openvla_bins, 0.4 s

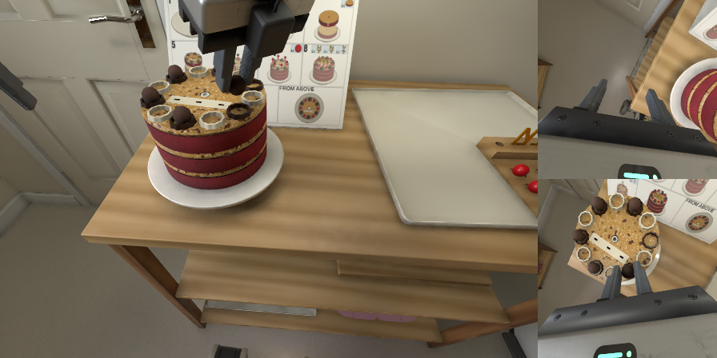R -42 -127 296, -26 30 92, 83 -42 38, 22. L -380 -107 328, -4 46 89, 99 -11 10, 68. Base. Camera 355, 0 -67 -74

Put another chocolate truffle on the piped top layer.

127 129 128 127 128 126 47 128 128 128 128 128 128 159 128 128 128
